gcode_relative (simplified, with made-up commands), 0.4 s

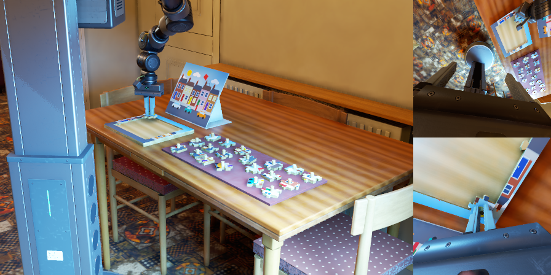R 540 -174 819, 0 0 -100, 19 98 0, 10. L 316 27 1257, 0 0 -100, 0 -100 0, 110. Base. Camera -1392 -494 1420, 94 4 -34, 5 -100 1

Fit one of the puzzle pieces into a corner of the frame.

T1 G91 G1 X-0.9 Y-0.2 Z-2.6 A0.0 B0.0 C0.0 S0.0
